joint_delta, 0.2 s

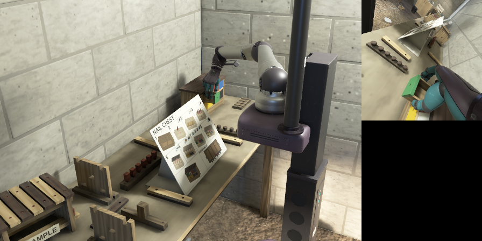R joints 60 86 59 33 -29 95 -127, 528 -364 154, 8 1 -100, -4 100 0, 54, tips 15 10 124, 24 79 125, 6 78 125, -10 43 56, -22 42 51. Torso joints 823. Base. Camera -397 1360 930, 50 -75 -43, -84 -54 -3

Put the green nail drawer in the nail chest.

R529498525541515439462485t499513499i500496500m500493499r500499501l500500500 B500500500
